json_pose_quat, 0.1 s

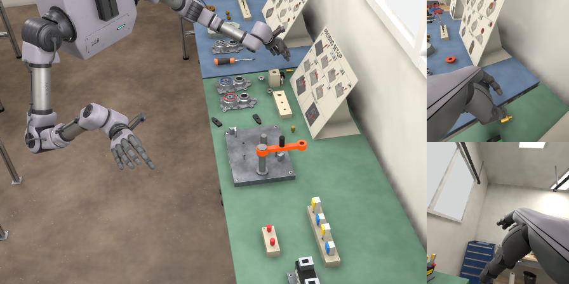R 570 -329 385, 88 -15 -44, 31 -50 80, 96, tips 15 -12 123, 26 105 124, 5 106 125, -16 106 122, -40 102 103. L 338 775 66, 55 15 -82, 54 -82 21, 16, tips 15 -25 124, 22 -68 125, 5 -44 75, -11 -40 66, -27 -38 60. Base. Camera 1396 -955 1333, -50 56 -66, 78 62 -7
{"right": {"position": [0.570, -0.329, 0.385], "rotation": [0.316, 0.757, 0.385, 0.424], "gripper": 0.096, "thumb": [0.015, -0.012, 0.123], "index": [0.026, 0.105, 0.124], "middle": [0.005, 0.106, 0.125], "ring": [-0.016, 0.106, 0.122], "little": [-0.040, 0.102, 0.103]}, "left": {"position": [0.338, 0.775, 0.066], "rotation": [0.017, 0.905, 0.301, 0.300], "gripper": 0.016, "thumb": [0.015, -0.025, 0.124], "index": [0.022, -0.068, 0.125], "middle": [0.005, -0.044, 0.075], "ring": [-0.011, -0.040, 0.066], "little": [-0.027, -0.038, 0.060]}, "base": [0.000, 0.000, 0.000]}

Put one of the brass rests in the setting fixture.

{"right": {"position": [0.569, -0.331, 0.384], "rotation": [0.315, 0.756, 0.386, 0.424]}, "left": {"position": [0.336, 0.774, 0.065], "ring": [-0.011, -0.041, 0.066]}, "base": [-0.001, -0.002, 0.000]}
